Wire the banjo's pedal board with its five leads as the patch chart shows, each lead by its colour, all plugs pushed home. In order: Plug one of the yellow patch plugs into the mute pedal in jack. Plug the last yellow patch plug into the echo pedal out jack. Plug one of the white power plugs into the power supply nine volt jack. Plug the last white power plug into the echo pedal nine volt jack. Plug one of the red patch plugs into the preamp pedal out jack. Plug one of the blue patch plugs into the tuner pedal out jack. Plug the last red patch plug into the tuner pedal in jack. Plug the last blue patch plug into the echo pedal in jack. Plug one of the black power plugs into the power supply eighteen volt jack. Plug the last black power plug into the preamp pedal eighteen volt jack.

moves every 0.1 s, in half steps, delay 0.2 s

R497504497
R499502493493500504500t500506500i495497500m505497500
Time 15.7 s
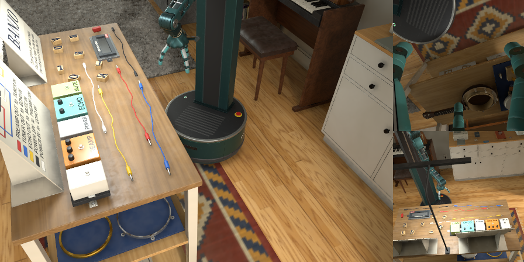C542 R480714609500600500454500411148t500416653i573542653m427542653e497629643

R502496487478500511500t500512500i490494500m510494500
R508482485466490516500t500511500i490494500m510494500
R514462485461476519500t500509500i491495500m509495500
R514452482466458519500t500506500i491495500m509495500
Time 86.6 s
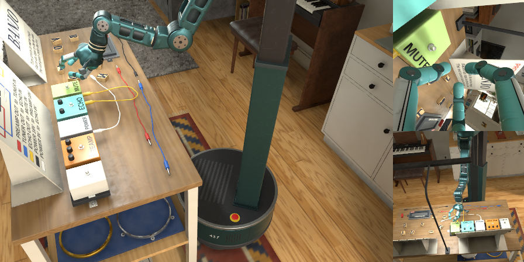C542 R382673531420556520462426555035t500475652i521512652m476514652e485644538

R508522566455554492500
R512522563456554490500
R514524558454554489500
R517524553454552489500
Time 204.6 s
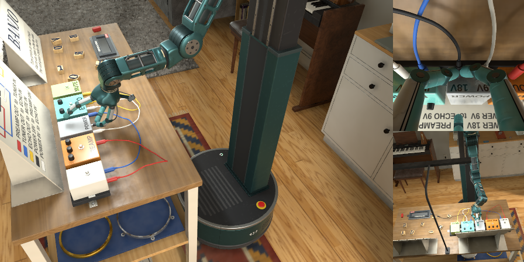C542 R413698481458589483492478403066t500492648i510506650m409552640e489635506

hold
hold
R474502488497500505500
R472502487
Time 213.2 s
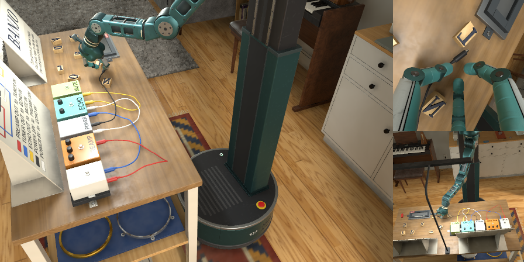C542 R399695572505589545591477535021t500481652i516509652m484509653e474634537

R492546541
R492552531
R492550518
R492542508
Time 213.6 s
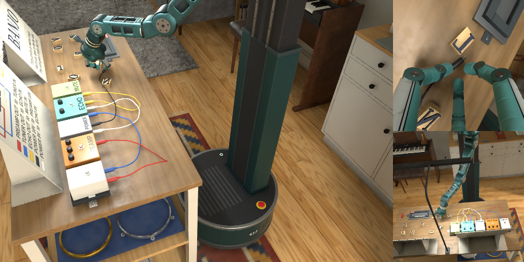C542 R398702578505589545591477535021t500481652i516509652m484509653e470631541

R494528502
R498526501
R498526501498502499500t500496502m497502501
Rt500496503m496502502
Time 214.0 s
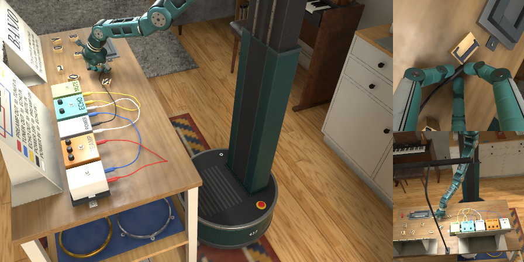C542 R398705579504589546591478535017t500484651i516509652m486508651e468628543

Rt500495503
Rt500497503i498499500m498501502
Rt500501502i496498500m501499502
hold
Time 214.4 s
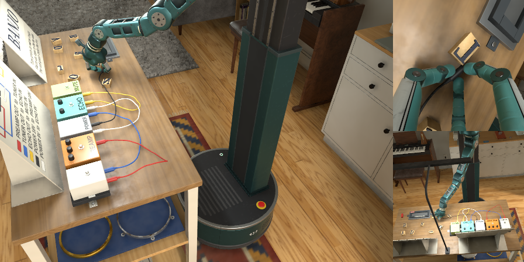C542 R397705579503589545591479535016t500485651i516509652m486508651e468628543

Rt500496501i496498500m497502501
Ri496497500
Rt500510495i485491491m514492492
Rt500523488i472484478m528484480
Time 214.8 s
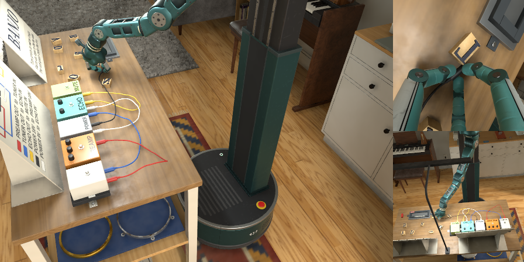C542 R397705579503589545591479535012t500486651i513507653m487507651e468628543

Rt500531480i463479465m537479468
Rm534480469
Rt500527481
Rt500525482
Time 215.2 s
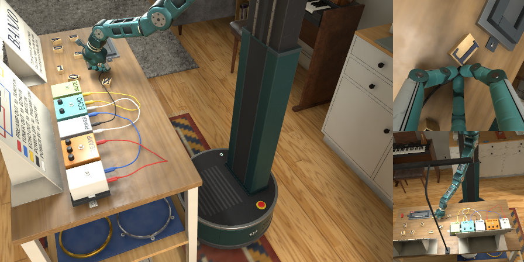C542 R397705580503589546591479535005t500491649i510506651m490506650e468628543

Ri466480467
hold
Ri480489484
Ri509505499
Ri514508503
Ri521512507
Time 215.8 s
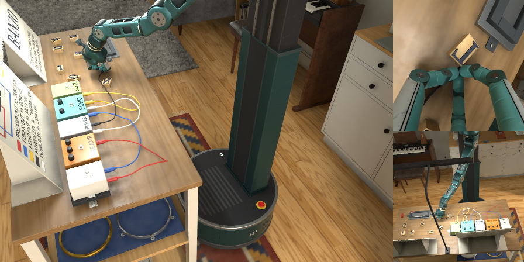C542 R397705580503589546591479535004t500492648i510506650m490506650e468628543

Ri521512506
Ri521512504
Ri522513501
Ri522513500
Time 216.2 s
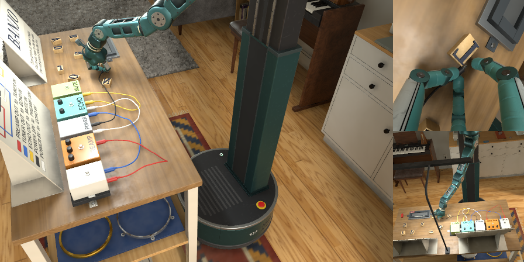C542 R397705580503589545591479535022t500492648i534519656m490506650e468628543

Ri522513497
Ri522513495
Ri522513493
Ri521512491m534480468
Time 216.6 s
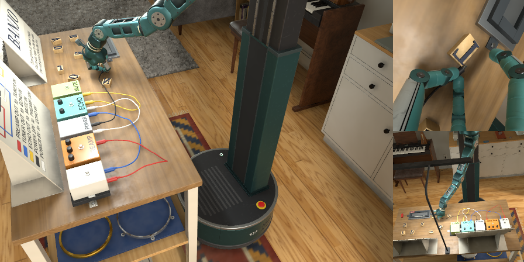C542 R397705580503589545591479535043t500492648i561535655m490506650e468628543

hold
R500520492
R497498472499500498500
R495472448500496500500
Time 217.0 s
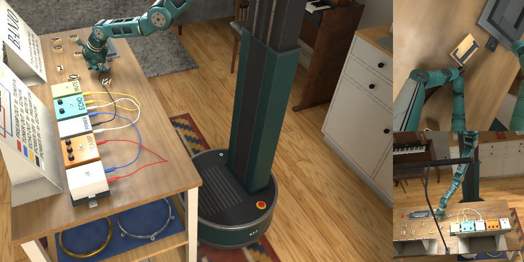C542 R397705580503589545591479535058t500492648i580546647m490506650e468628543

R497448431501480502500
R507442422500460500500
R518446417501444498500
R523448413501436498500
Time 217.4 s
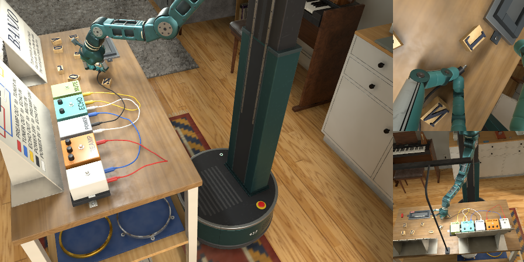C542 R398696567497589545586479547059t500492648i581547646m490506650e477636536

R526454409499432498500
R527458406499430498500
R530462401499430498500
R533466396499430498500
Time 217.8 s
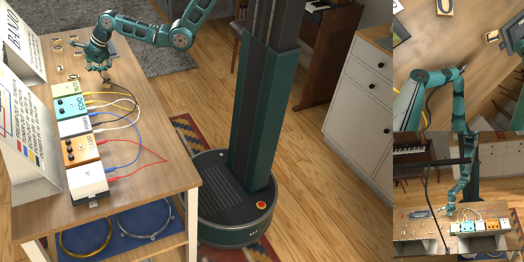C542 R403686549477589540555478581059t500492648i581547646m490506650e488643532

R534470392499432498500
R537476389501432498500
R538482385501432498500
R537486381499434498500
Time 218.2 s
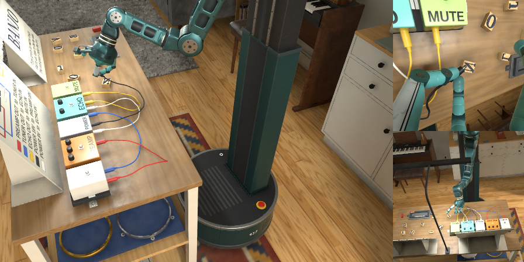C542 R410678527461589525511478597059t500492648i581547646m490506650e494646528

R539490378499436498500
R541494378499438498500
R539502380499442498500
R537508379499446498500
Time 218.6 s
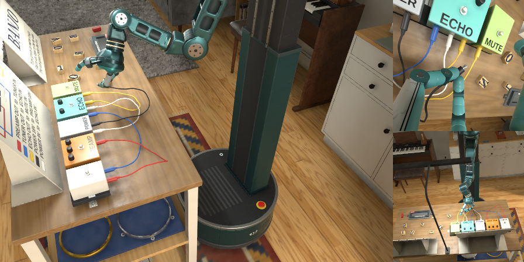C542 R419675503454589506467477592059t500492648i581547646m490506650e497647523

R537516379499450498500
R535522381499452498500
R533532382499458498500
R530542385498466499500
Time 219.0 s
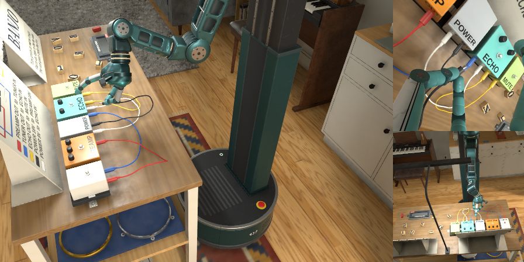C542 R427678478455589490437477574059t500492648i581547646m490506650e497646517

R525556398498480501500
R517564415
R508568442
R498560468
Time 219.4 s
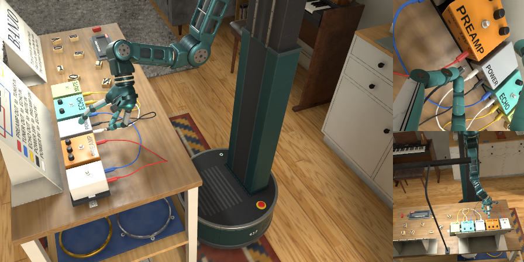C542 R433687457458589483426476563059t500492648i581547646m490506650e497645510

R495540487
hold
hold
hold
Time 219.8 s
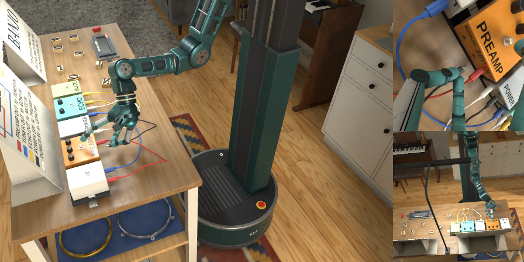C542 R433695453458589483426477563059t500492648i581547646m490506650e497645509

Ri505503498
Ri514508491
Ri514508490
Ri513507490
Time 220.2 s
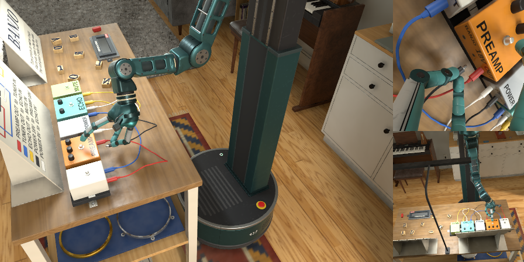C542 R433695453457589483426477563063t500492648i587550644m490506650e497645509

hold
hold
hold
hold
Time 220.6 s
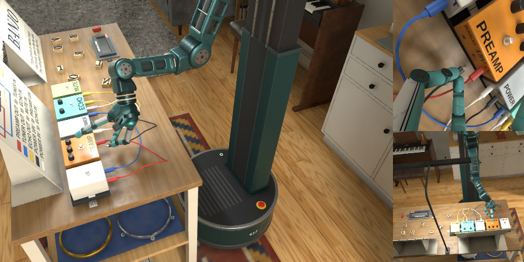C542 R433695453458589483426477563073t500492648i599557634m490506650e497645509

hold
R487512491499498498500
R478518485
R474516486
R479514489
R483508492
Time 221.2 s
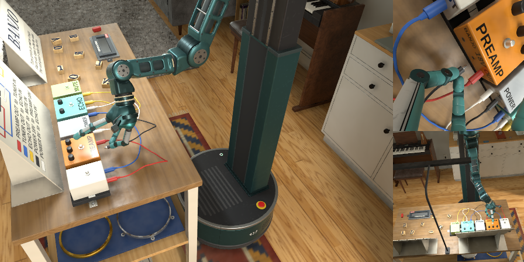C542 R431697451458589482425478563073t500492648i599557634m490506650e494643507

R488506493
hold
hold
hold
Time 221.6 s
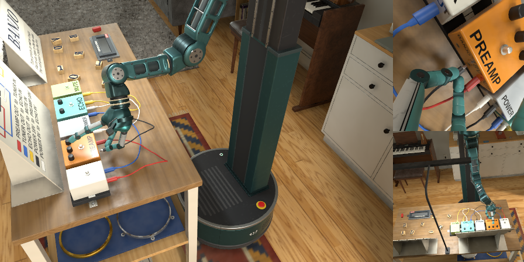C542 R428697450458589482425478563073t500492648i599557634m490506650e492642506

R491506498
R489504497
R486504493
R486506493
R483504492
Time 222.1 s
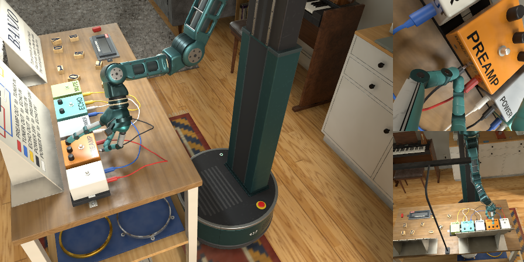C542 R427697450458589482425478563073t500492648i599557634m490506650e491641506

R482504492
R482504492499500502500
hold
hold
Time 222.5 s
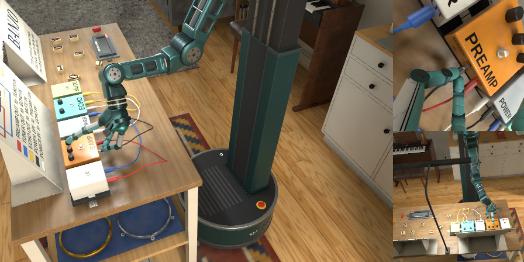C542 R427698450459589482425478562073t500492648i599557634m490506650e489641505

R482504492
R479502491499500504500
R477502490
R474502488
